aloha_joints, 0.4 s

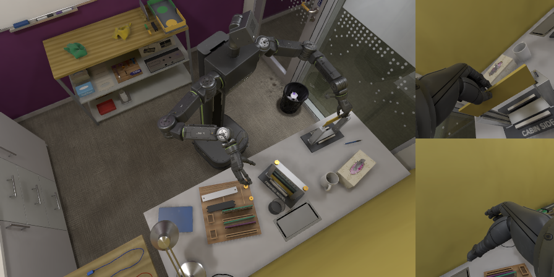R joints 90 85 -72 119 38 -60 118, 562 -402 1296, 80 28 -53, 47 -84 27, 81, tips 13 -10 103, 18 89 104, 3 90 105, -11 90 102, -24 88 86. L joints 66 56 -65 81 66 -48 12, 652 339 1034, 15 0 -99, -97 22 -14, 1, tips 12 -31 104, 21 -44 106, 5 -46 105, -8 -36 47, -17 -33 44. Torso joints 801. Base. Camera 677 -738 2291, -33 28 -90, 68 73 -2
[1.145, 0.983, -1.133, 1.407, 1.153, -0.832, 0.203, 0.02, 0.012, -0.031, 0.104, 0.021, -0.044, 0.106, 0.005, -0.046, 0.105, -0.008, -0.036, 0.047, -0.017, -0.033, 0.044, 1.575, 1.485, -1.255, 2.080, 0.656, -1.052, 2.058, 1.00, 0.013, -0.010, 0.103, 0.018, 0.089, 0.104, 0.003, 0.090, 0.105, -0.011, 0.090, 0.102, -0.024, 0.088, 0.086, 0.801, 0.000, 0.000, 0.000]

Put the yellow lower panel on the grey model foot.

[1.130, 0.980, -1.129, 1.394, 1.175, -0.815, 0.192, 0.00, 0.015, -0.045, 0.099, 0.019, -0.038, 0.103, 0.004, -0.040, 0.102, -0.008, -0.036, 0.047, -0.017, -0.034, 0.044, 1.575, 1.485, -1.255, 2.080, 0.656, -1.052, 2.058, 1.00, 0.013, -0.010, 0.103, 0.018, 0.089, 0.104, 0.003, 0.090, 0.105, -0.011, 0.090, 0.102, -0.024, 0.088, 0.086, 0.801, 0.000, 0.000, 0.000]
